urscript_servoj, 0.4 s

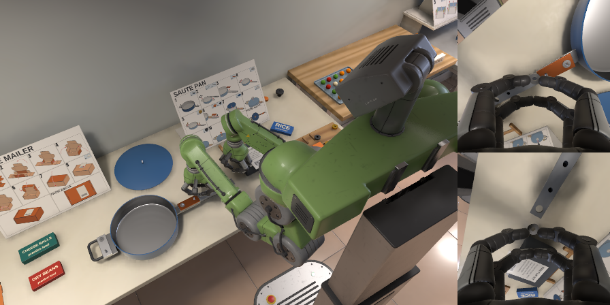R joints -39 27 18 71 113 155 120, 480 119 932, 0 -2 -100, 85 53 -1, 11, tips 18 -13 131, 18 13 131, -18 6 130, -18 -6 130. L joints 15 -21 69 66 118 151 -18, 452 293 929, 0 -1 -100, 51 86 -1, 11, tips 18 14 131, 18 -13 131, -18 -6 130, -18 6 130. Torso joints 748. Base. Camera -267 516 2041, 57 -28 -77, -48 -88 -3
servoj([-0.6761, 0.4662, 0.3085, 1.2312, 1.9713, 2.7105, 2.0969]) # right
rq_move(233) # right
set_thumb([0.018, -0.013, 0.131]) # right
set_index([0.018, 0.013, 0.131]) # right
set_middle([-0.018, 0.006, 0.130]) # right
set_ring([-0.018, -0.006, 0.130]) # right
servoj([0.2552, -0.3718, 1.2046, 1.1571, 2.0563, 2.6346, -0.3063]) # left
rq_move(233) # left
set_thumb([0.018, 0.014, 0.131]) # left
set_index([0.018, -0.013, 0.131]) # left
set_middle([-0.018, -0.006, 0.130]) # left
set_ring([-0.018, 0.006, 0.130]) # left
set_torso([0.748])
set_base([0.000, 0.000, 0.0000])

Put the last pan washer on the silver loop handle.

servoj([-0.7885, 0.7284, 0.0618, 1.0891, 2.2250, 2.3992, 2.4567]) # right
rq_move(255) # right
set_thumb([0.018, -0.009, 0.128]) # right
set_index([0.018, 0.007, 0.128]) # right
set_middle([-0.018, 0.001, 0.128]) # right
set_ring([-0.018, -0.001, 0.128]) # right
servoj([0.4696, -0.2455, 1.1223, 1.1190, 2.0409, 2.6425, 0.0660]) # left
rq_move(255) # left
set_thumb([0.018, 0.010, 0.129]) # left
set_index([0.018, -0.007, 0.128]) # left
set_middle([-0.018, -0.004, 0.127]) # left
set_ring([-0.018, 0.004, 0.127]) # left
set_torso([0.746])
set_base([0.000, 0.000, -0.0002])
